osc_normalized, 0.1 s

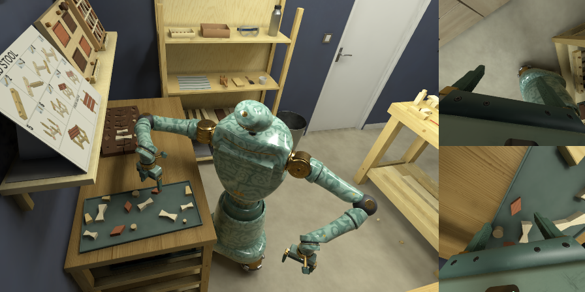R 422 -363 940, 0 0 -100, 8 100 0, 91. L 348 383 701, 0 0 -100, 0 -100 0, 110. Base. Camera 1039 207 1869, -71 -28 -64, -43 90 8

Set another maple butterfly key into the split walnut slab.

[0.070, 0.132, 0.001, -0.002, 0.005, 0.045, -0.65, 0.000, 0.000, 0.000, 0.000, 0.000, 0.000, -1.00, 0.000, 0.000, 0.000]
